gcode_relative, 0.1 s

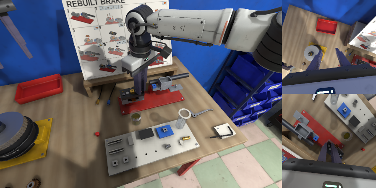R 523 2 96, 0 0 -100, -76 65 0, 16. L 455 341 286, 18 18 -97, 70 -71 0, 58. Base. Head 0 48. Camera 149 0 482, 67 0 -74, 0 -100 0

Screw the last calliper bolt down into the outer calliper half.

T1 G91 G1 X0.0 Y0.0 Z0.0 A0.0 B0.0 C11.8 S16.1
